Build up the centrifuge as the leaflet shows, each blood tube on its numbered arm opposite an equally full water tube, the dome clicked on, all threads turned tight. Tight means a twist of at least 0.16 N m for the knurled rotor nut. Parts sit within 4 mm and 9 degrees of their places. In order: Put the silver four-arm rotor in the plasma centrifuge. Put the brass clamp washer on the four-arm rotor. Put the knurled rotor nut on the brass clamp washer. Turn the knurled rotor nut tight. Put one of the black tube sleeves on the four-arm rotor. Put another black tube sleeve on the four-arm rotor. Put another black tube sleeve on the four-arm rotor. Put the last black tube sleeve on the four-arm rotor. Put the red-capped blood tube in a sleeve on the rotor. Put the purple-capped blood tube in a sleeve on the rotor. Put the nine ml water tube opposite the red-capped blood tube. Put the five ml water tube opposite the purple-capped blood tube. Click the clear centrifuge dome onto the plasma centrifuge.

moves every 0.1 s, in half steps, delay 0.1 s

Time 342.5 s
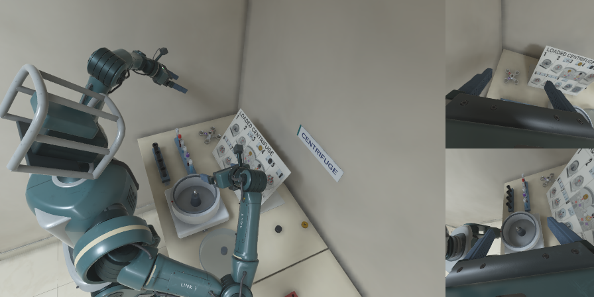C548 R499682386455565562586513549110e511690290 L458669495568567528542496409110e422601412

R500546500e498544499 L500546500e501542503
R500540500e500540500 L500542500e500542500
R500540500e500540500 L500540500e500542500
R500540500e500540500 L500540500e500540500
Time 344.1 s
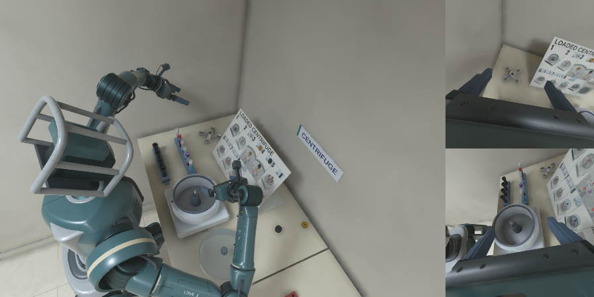C548 R499698386455565562586513549110e512706290 L461681496572563529543492410110e421616412

L554366530490494447500e496498512
L556332524488498436500e495498511
L551300514487506428500e494498515
L540276498489518424500e495500518
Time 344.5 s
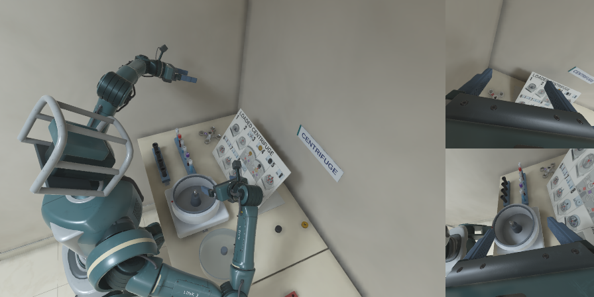C548 R499698386455565562586513549110e512706290 L472650502591531527537467413110e420616414

L520264482498528428500e497502522
L499278473516530441500e502508526
L492312470537524460500e511516530
L496354468555516477500e519522532
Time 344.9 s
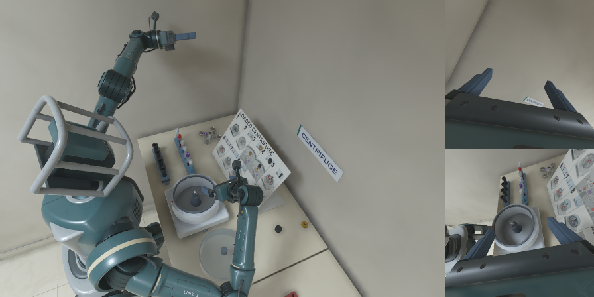C548 R499698386455565562586513549110e512706290 L476603498599486509502462407110e421618420

L508390460563512490500e522526535
L524422451563512497500e523528533
L537450443557514503500e521528529
L541474441549514507500e522526525
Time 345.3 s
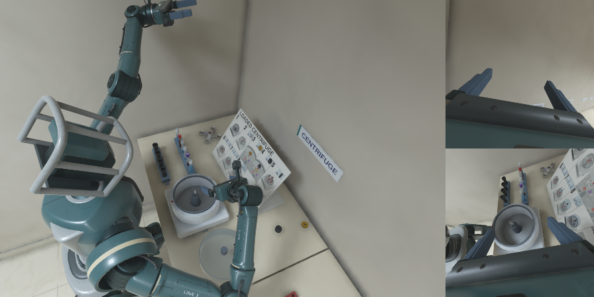C548 R499698386455565562586513549110e512706290 L479581489598481490491505401110e425623427

L541490444542514510500e516522519
L537502453533514508500e511516515
L528508466523512506500e508514513
L518506481512506504500
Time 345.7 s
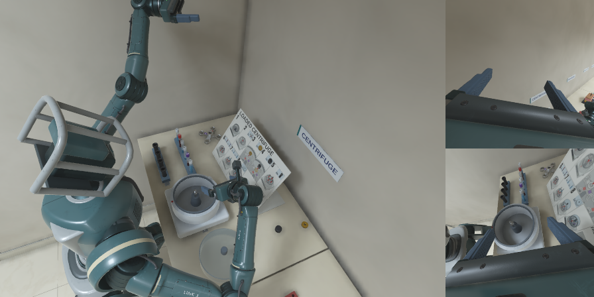C548 R499698386455565562586513549110e512706290 L487579478597492476480531407110e428627430

L508504491506502502500
hold
hold
hold
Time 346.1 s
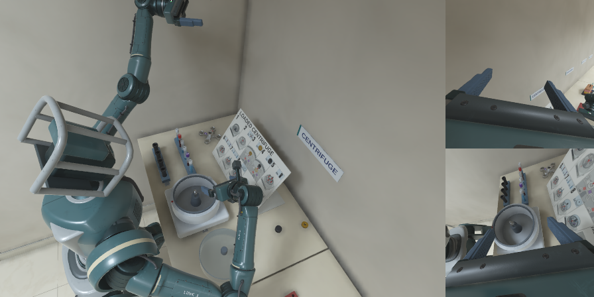C548 R499698386455565562586513549110e512706290 L489580476596494474478535409110e428627430

hold
L501498506500498500500
L504498512502492501500
L505496521504486501500
L510494528507478500500
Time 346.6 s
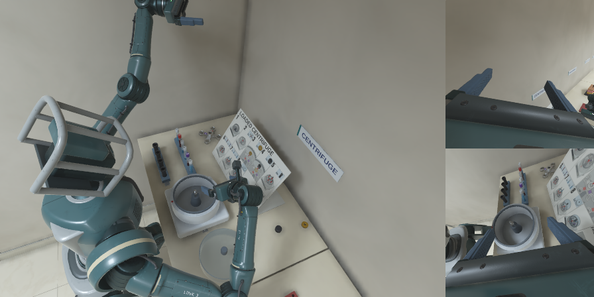C548 R499698386455565562586513549110e512706290 L489579479598495479483536408110e428627430

L510492538511472502500
L509490547513466502500e508510506
L507486556517460500500e511514505
L505480559522456500500e509512504
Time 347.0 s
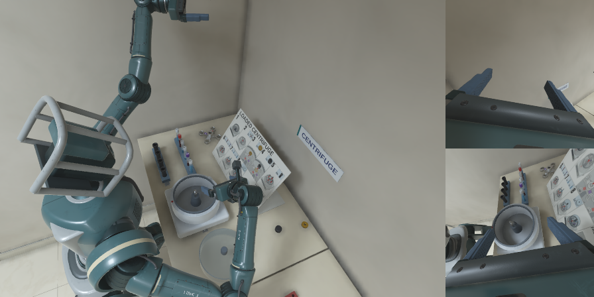C548 R499698386455565562586513549110e512706290 L491577489600497503505545411110e430629431

L501472559526450501500e511512502
L495466560530446499500e514514500
L493456556537444499500e514514500
L489446548544444499500e514514500
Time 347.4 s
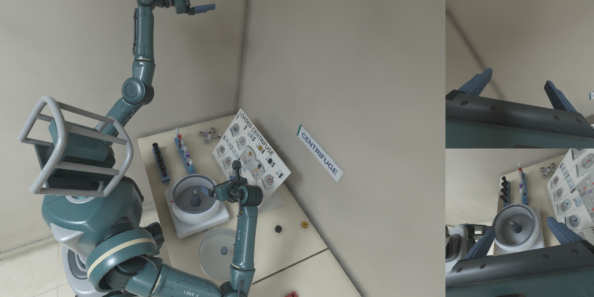C548 R499698386455565562586513549110e512706290 L490570501591492540535564431110e432632432

L483436535550442498500e516518501
L483428517556444497500e516522501
L486422500562444499500e518522503
L488422482568442501500e519526504
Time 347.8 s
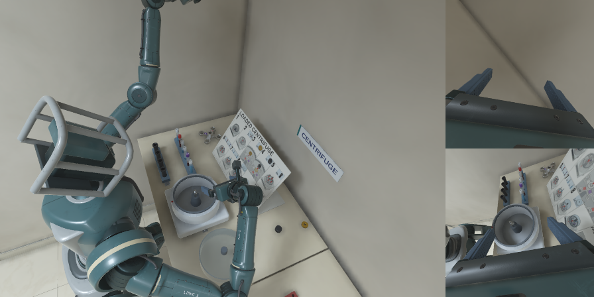C548 R499698386455565562586513549110e512706290 L487555505568469566555582482110e435636432

L493426464574440502500e523534506
L505436443581442505500e525542510
L525450415590444511500e525548513
L552468383595450514500e525552513
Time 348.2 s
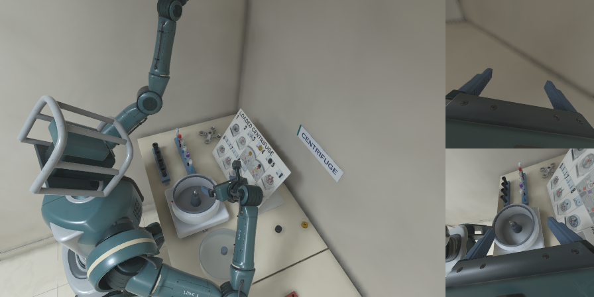C548 R499698386455565562586513549110e512706290 L488541493542432560543573552110e440644434

L582492353598460519500e522554510
L607526331601470526500
L625564322600478530500
L637604322598486534500e517552507
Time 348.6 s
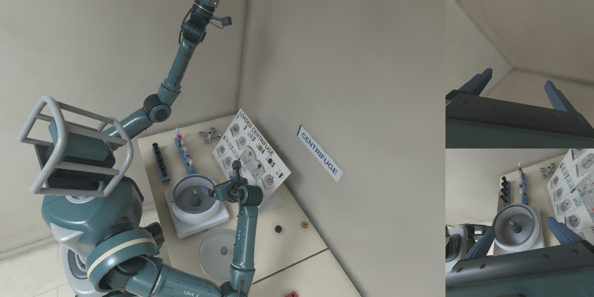C548 R499698386455565562586513549110e512706290 L510545459548413511515521597110e444655437

L641640327595492539500e516552501
L637674340590498542500
L620696362583504542500
L601708385575506542500e507544505
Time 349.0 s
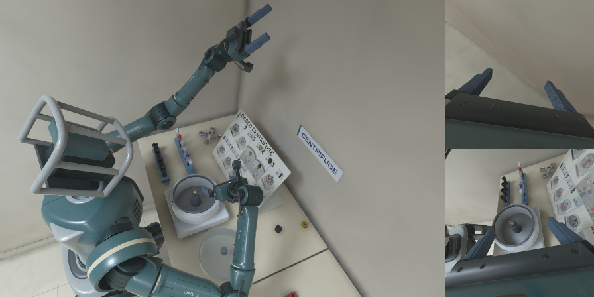C548 R499698386455565562586513549110e512706290 L539581424570440462516461591110e447666438

L580710405568508542500e506542502
L561702423561510542500e506534499
L543688442553510539500
L527668458545510533500
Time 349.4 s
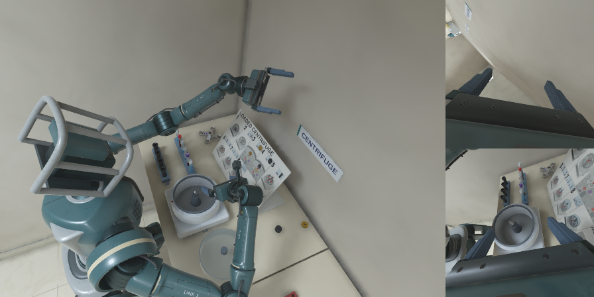C548 R499698386455565562586513549110e512706290 L553624407579486440537432564110e448675438

L515642471536508529500
L508612481527506524500
L504582488520504516500
L500550493513504509500
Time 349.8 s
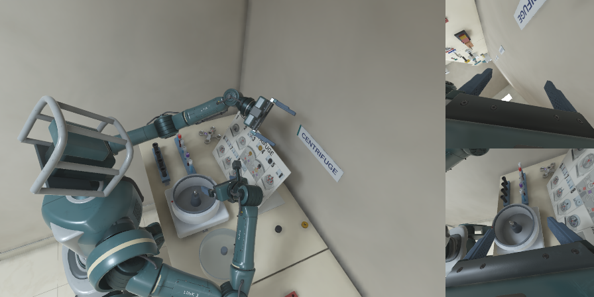C548 R499698386455565562586513549110e512706290 L555649403576513436552428547110e448679439

L499520497507502505500
L500504500
hold
hold
L494506508502500504460
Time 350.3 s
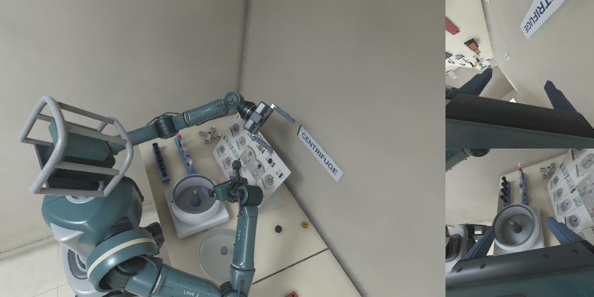C548 R499698386455565562586513549110e512706290 L555652402575517436554428544110e448679439

L488512518504498508460
L477524537511496512460
L468534553516494519460
L462542566520492524462e473496542
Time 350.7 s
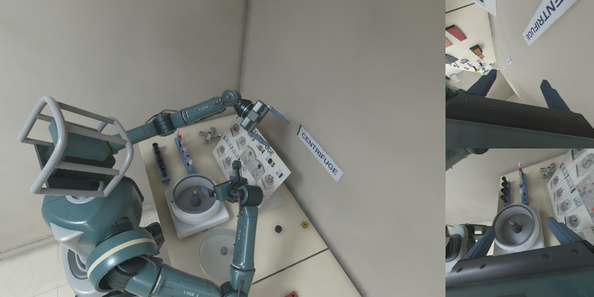C548 R499698386455565562586513549110e512706290 L551657409575528440559430540083e444679445

L456546571523492526500e472496541
L453550575525492527500
L452550576525492527500
L452550576523492526500
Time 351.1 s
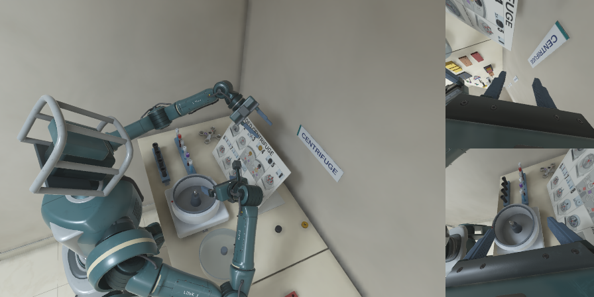C548 R499698386455565562586513549110e511706290 L541667425571552452570436533054e438677454

L452548576522492528500
L451548578524492529500
L452546576525492527500
L452546576525492527500
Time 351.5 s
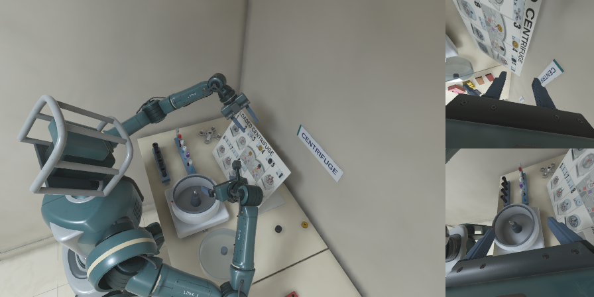C548 R499698386455565562586513549110e511706290 L530678442561572467579446527054e432675460

L451548578525492527500
L449546577522492528500
L449544577522492528500
L449544577525492527500
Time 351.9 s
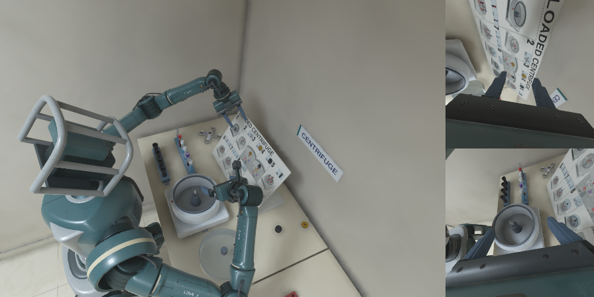C548 R499698386455565562586513549110e511706290 L520687458546587484588458524054e427673463

L450546580525492527500
L450544580525492527500
L448542579523492526500
L448542579523492526500
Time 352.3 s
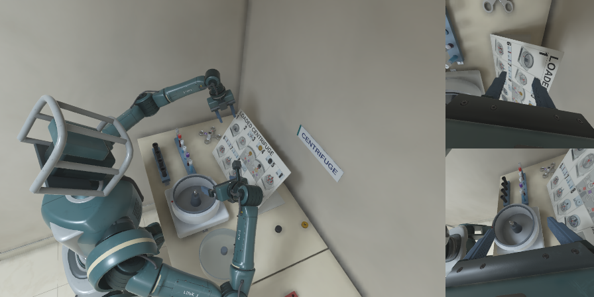C548 R499698386455565562586513549110e511706290 L509697475528596503593472523054e424672466

L449544577524492529500
L451546575523490526500
L452550569522492525500
L457564563519494522500
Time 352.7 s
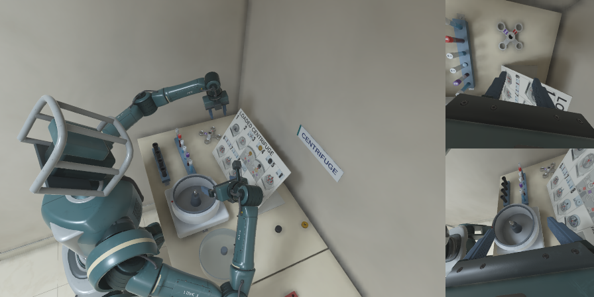C548 R499698386455565562586513549110e511706290 L498707491509598520596486525054e422673467

L465576554516494519500
L469590544516494516500
L473596540513496514500
L476598535511496512500
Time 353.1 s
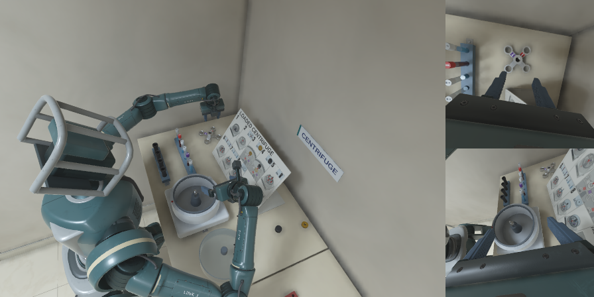C548 R499698386455565562586513549110e511706290 L491725501495595531596496528054e420681469

L478594531510496510500
L483580525509498508500
L488562518505498506500
L494538508
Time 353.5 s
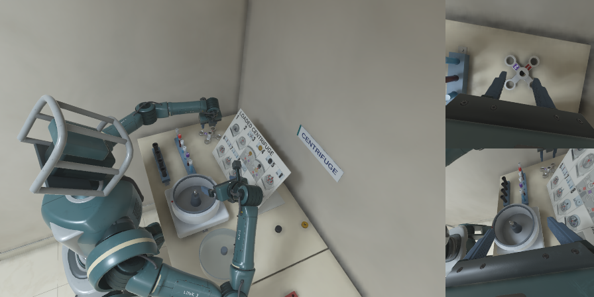C548 R499698386455565562586513549110e511706290 L487743507488592536595500530054e421688468

L498518503502500501500
L500506500
hold
L500500500
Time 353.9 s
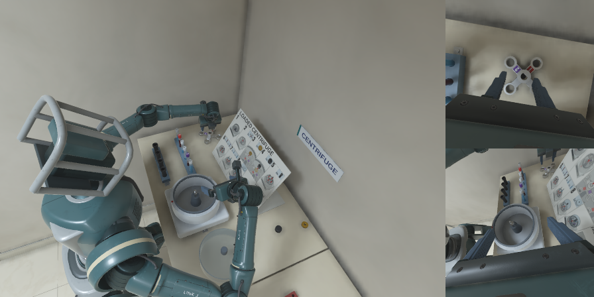C548 R499698386455565562586513549110e511706290 L487745507488592537595501530054e421689467

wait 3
L505508503
L509518508
L511532512
L511540515
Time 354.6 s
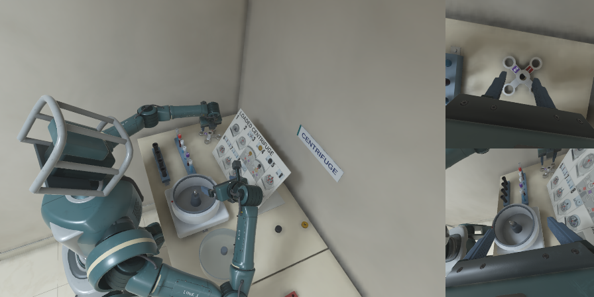C548 R499698386455565562586513549110e511706290 L488748509488592537595501530054e424691465

L509542511
L507538505
L502528501
L500518500
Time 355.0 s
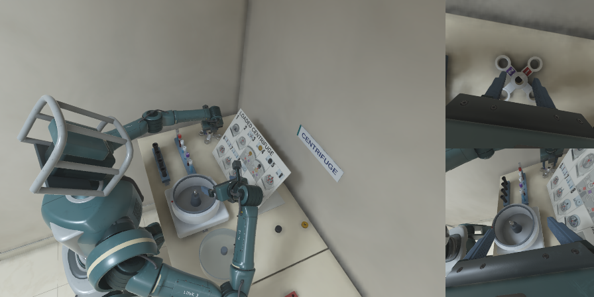C548 R499698386455565562586513549110e511706290 L489756510488592537595501530054e428694462

L500508500
hold
hold
hold
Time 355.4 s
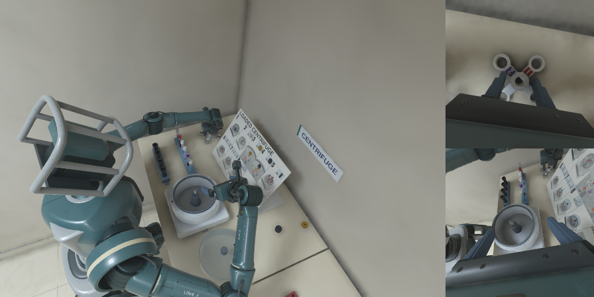C548 R499698386455565562586513549110e511706290 L489758511488592537595501530054e428695462

R502502497500504500460 L500500500500500500460
R505502493498508499460 L500498500500500500460
R508502488497516498460 L500490500500500500460
R511504484495522497460 L501478498500502500460
R516506477493528495460 L500456493500506500464
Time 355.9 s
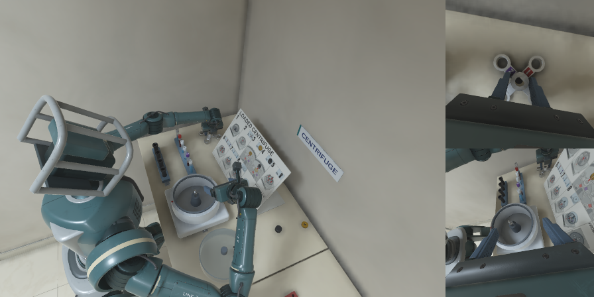C548 R500699384461566564590512542083e511705286 L489757511488592537595501530036e427694462

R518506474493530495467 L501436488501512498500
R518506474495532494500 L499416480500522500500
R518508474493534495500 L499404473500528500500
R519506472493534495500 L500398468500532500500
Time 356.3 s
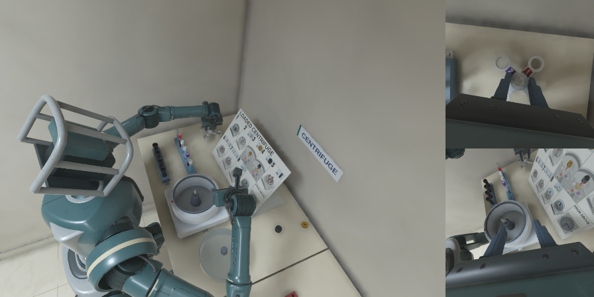C548 R504700379479570568598510519047e508702276 L489742507493592538598500518035e419686469

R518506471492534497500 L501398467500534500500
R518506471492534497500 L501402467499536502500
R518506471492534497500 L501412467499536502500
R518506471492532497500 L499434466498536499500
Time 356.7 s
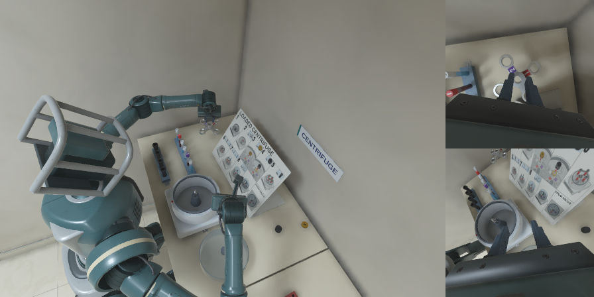C548 R508701373499574567599508493046e506698269 L490720500502592539600501492014e413678473

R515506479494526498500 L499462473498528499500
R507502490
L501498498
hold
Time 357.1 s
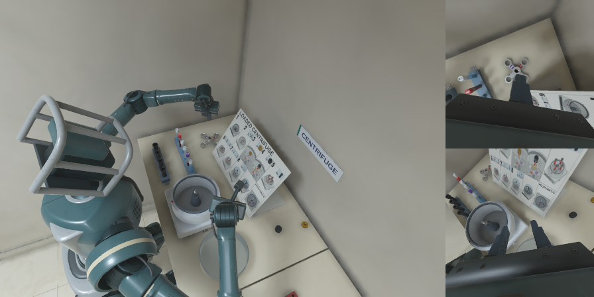C548 R510702369509576564597507478046e505697267 L489713496509592538597500477000e411676474

R500500500500500500500 L500504500500500500540
L499512502500500500540
L499528504500498500540
L501546506500496500540
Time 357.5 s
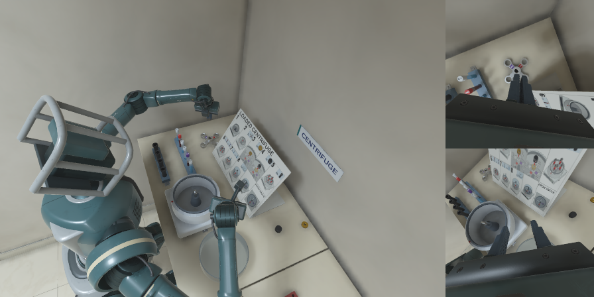C548 R510702369509576564597507478046e505697267 L489715496509592538597500477013e410677474

L503566507500496500537
L502580508500494500500
L502588511500494500500
L500586510500494500500
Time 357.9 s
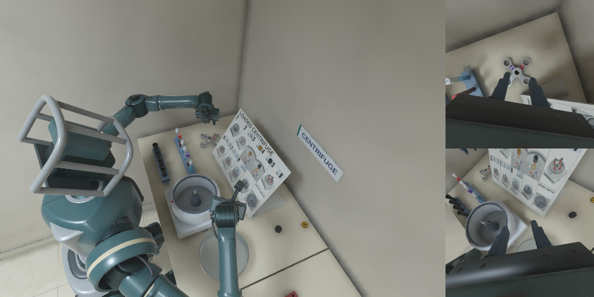C548 R510702369509576564597507478046e505697267 L490730498507592538598500481049e411684474

L502576508
L501562506501498498500
L501544503501498498500
L500526500
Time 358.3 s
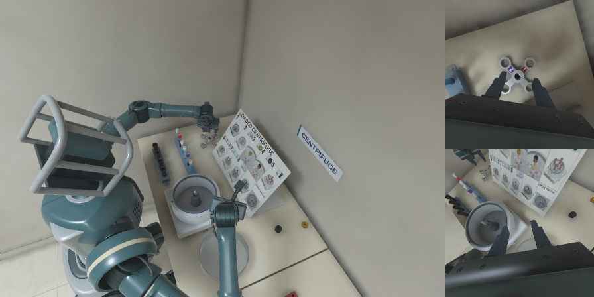C548 R510702369509576564597507478046e505697267 L490745499507592538599500483054e411690473

L500512500
hold
L500500500
L500500500
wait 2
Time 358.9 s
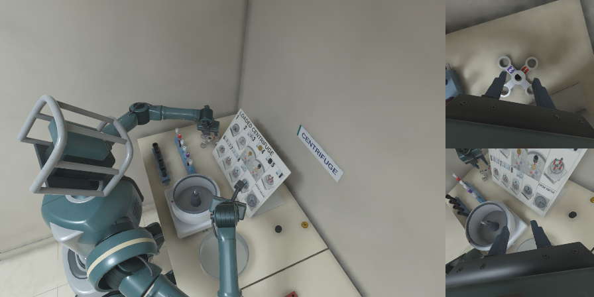C548 R510702369509576564597507478046e505697267 L490747499507592538599500484054e412691473

L502508501
L501516503
L501526503
L501534503
L501536503
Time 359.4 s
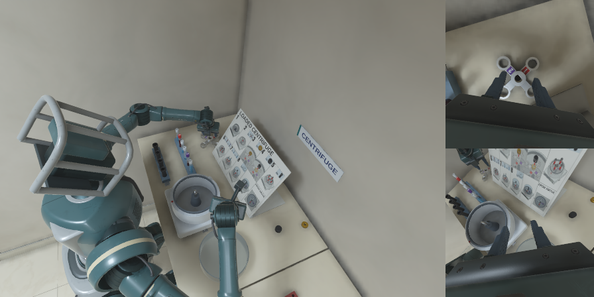C548 R510702369509576564597507478046e505697267 L490751500507592538599500484054e412693472

L501530503
L500522500
L500514500
hold
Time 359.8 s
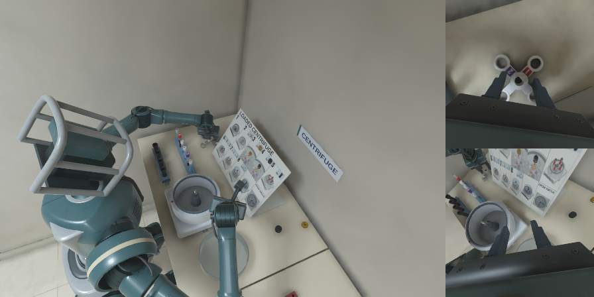C548 R510702369509576564597507478046e505697267 L490757500507592538599500484054e413695471

hold
hold
L500500500500500500460
L500500500500500500460
L500500500500500500460
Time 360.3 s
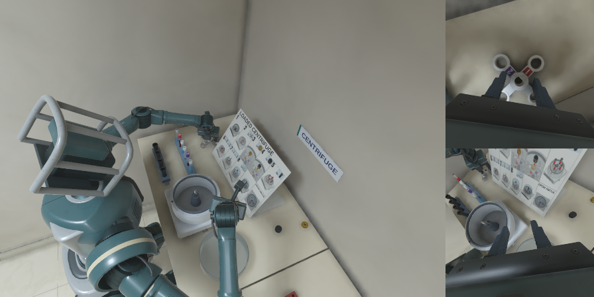C548 R510702369509576564597507478046e505697267 L490758500507592538599500484046e413695471

L500500500500500500460
L500500500500500500463
hold
L500494500
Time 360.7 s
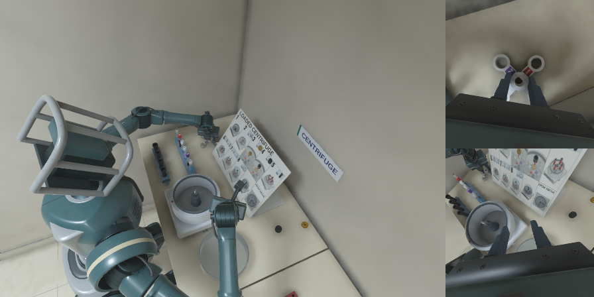C548 R510702369509576564597507478046e505697267 L490758500507592538599500484035e413695471

L500486500
L500466500
L500444500
L500422500
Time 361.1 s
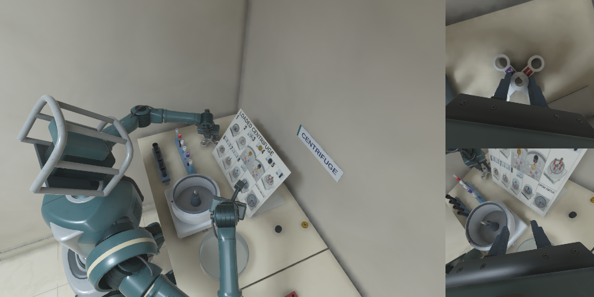C548 R510702369509576564597507478046e505697267 L490751500507592538599500484035e412693472

L500406500
L501400498
L501404496499504502500
L501418491500510500500
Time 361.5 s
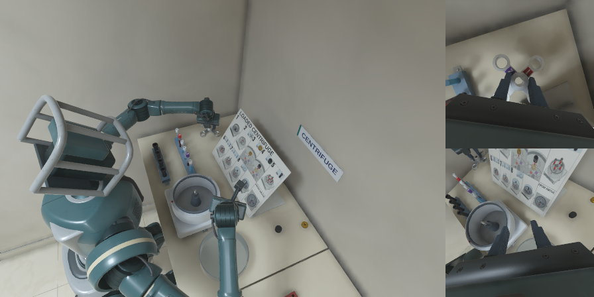C548 R510702369509576564597507478046e505697267 L490731500507592538598500483035e412684473

L500440483500516500500
L499462477500524500500
L499482470500530500500
L501494464500534500500
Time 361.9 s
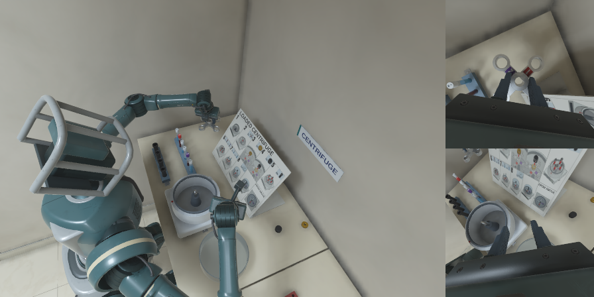C548 R510702369509576564597507478046e505697267 L490722495513592537594500466035e408681475

L501496464500536500500
L499496463500536500500e479496510
L499498463500536500500e480496508
L500496461500536500500e483498507
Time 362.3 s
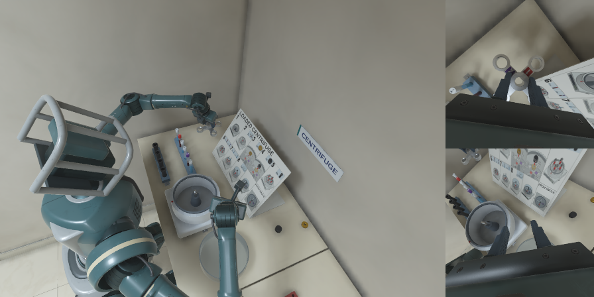C548 R510702369509576564597507478046e505697267 L490721487523592532582500443035e404680477

L499496463500536500500e481500506
L499496463500536500500
L499496463500536500500
L498496460497538501500
